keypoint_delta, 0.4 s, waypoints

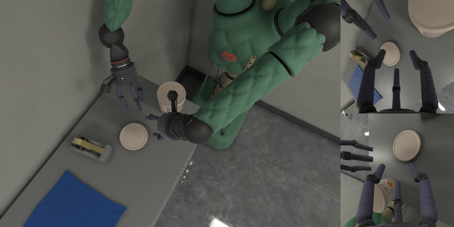R -119 713 352, 23 80 -56, -97 20 -10, 61. L -43 716 278, -47 80 36, 79 21 57, 61. Camera 824, 1 91 41, 100 -1 0

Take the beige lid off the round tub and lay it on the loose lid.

R576453570490500490488487485 L565453549518486526505499525
